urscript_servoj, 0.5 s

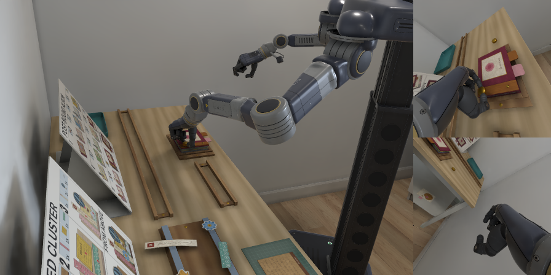R joints 105 75 -101 110 82 -33 -36, 436 -395 141, 33 -17 -93, 83 53 20, 20, tips 16 23 106, 17 72 107, 6 44 74, -10 40 66, -21 39 59. L joints 48 66 -99 83 67 -42 -1, 547 147 33, -1 0 -100, -78 63 1, 8, tips 18 -31 106, 19 -63 107, 7 -45 63, -10 -42 57, -22 -41 51. Torso joints 591. Base. Camera 235 1258 639, 19 -88 -44, -97 -23 4
servoj([1.8390, 1.3139, -1.7711, 1.9151, 1.4240, -0.5825, -0.6243]) # right
rq_move(202) # right
set_thumb([0.016, 0.023, 0.106]) # right
set_index([0.017, 0.072, 0.107]) # right
set_middle([0.006, 0.044, 0.074]) # right
set_ring([-0.010, 0.040, 0.066]) # right
set_little([-0.021, 0.039, 0.059]) # right
servoj([0.8429, 1.1499, -1.7227, 1.4427, 1.1770, -0.7416, -0.0154]) # left
rq_move(234) # left
set_thumb([0.018, -0.031, 0.106]) # left
set_index([0.019, -0.063, 0.107]) # left
set_middle([0.007, -0.045, 0.063]) # left
set_ring([-0.010, -0.042, 0.057]) # left
set_little([-0.022, -0.041, 0.051]) # left
set_torso([0.591])
set_base([0.000, 0.000, 0.0000])

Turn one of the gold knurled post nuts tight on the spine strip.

servoj([1.8390, 1.3155, -1.7698, 1.9164, 1.4241, -0.5835, -0.6225]) # right
rq_move(204) # right
set_index([0.016, 0.072, 0.107]) # right
set_little([-0.021, 0.039, 0.060]) # right
servoj([0.7258, 1.1527, -1.5908, 1.1391, 1.7560, -0.9867, -1.0409]) # left
rq_move(255) # left
set_thumb([0.018, -0.039, 0.103]) # left
set_index([0.020, -0.055, 0.103]) # left
set_ring([-0.010, -0.044, 0.055]) # left
set_little([-0.022, -0.042, 0.051]) # left
